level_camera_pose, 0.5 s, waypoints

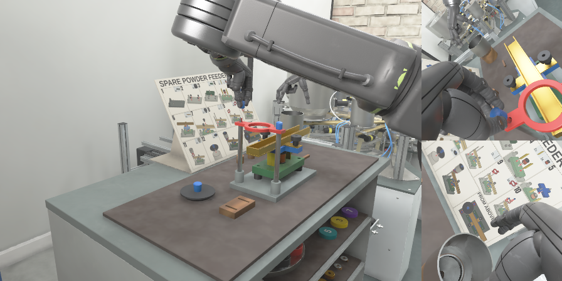R 290 226 1233, 0 100 0, -98 0 19, 81, tips 13 -11 103, 20 89 104, 5 89 105, -8 34 56, -18 33 50. L 75 157 845, 4 100 4, -53 5 -85, 5, tips 13 -30 104, 19 -49 105, 4 -48 105, -8 -34 48, -18 -35 43. Base. Camera 397, 0 29 96, 100 0 0
R573557558500600500402500519081t500500500i500500500m500500500r500500500l500500500 L519539461504600504447505415005t500500500i500500500m500500500r500500500l500500500 B500500500

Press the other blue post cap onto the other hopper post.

R573556558t500501500l500500499 L519543466503600505449506414000t499482493i498510496m500509495l501501501
